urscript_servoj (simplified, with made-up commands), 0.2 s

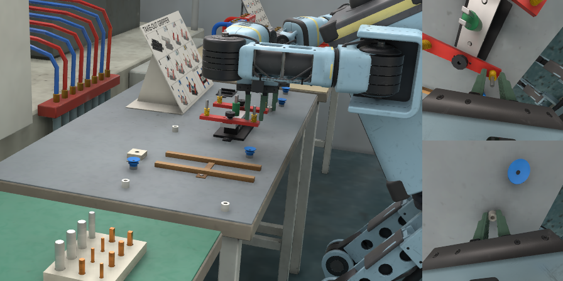R joints 123 76 -108 124 -97 77 -62, 396 -361 17, -1 1 -100, -94 -35 0, 17. L joints 119 10 -92 109 89 -89 24, 382 -29 79, 0 1 -100, -97 -24 0, 27. Torso joints 369. Base. Camera 68 1643 581, 24 -92 -32, -96 -27 6
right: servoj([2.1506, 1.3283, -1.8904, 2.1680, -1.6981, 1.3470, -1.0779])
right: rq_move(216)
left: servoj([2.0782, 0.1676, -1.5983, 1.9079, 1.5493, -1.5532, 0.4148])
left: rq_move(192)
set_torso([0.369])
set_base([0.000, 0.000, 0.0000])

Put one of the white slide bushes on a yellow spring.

right: servoj([2.1615, 1.3319, -1.8793, 2.1783, -1.6856, 1.3648, -1.0737])
right: rq_move(234)
left: servoj([2.0883, 0.1679, -1.5864, 1.9091, 1.5632, -1.5627, 0.4154])
